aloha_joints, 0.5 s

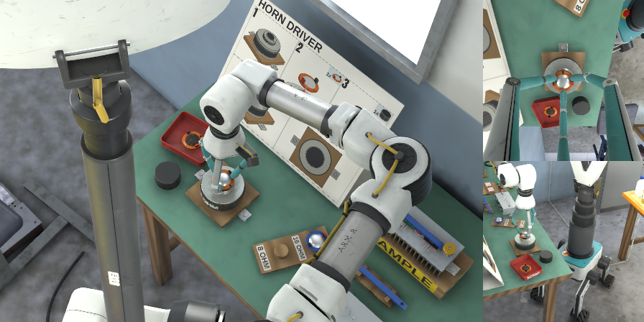R joints 109 31 -107 97 -82 77 128, 531 -47 86, 0 0 -100, -43 90 0, 35, tips 0 -24 198, 20 12 199, -21 12 199. Torso joints 246. Camera -304 -195 1630, 50 6 -87, 19 -98 3
[1.904, 0.538, -1.874, 1.690, -1.429, 1.350, 2.235, 0.20, 0.000, -0.024, 0.198, 0.020, 0.012, 0.199, -0.021, 0.012, 0.199, 0.246]

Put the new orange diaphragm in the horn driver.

[1.889, 0.536, -1.879, 1.690, -1.443, 1.336, 2.239, 0.11, 0.000, -0.013, 0.196, 0.004, 0.003, 0.194, -0.005, 0.003, 0.194, 0.246]
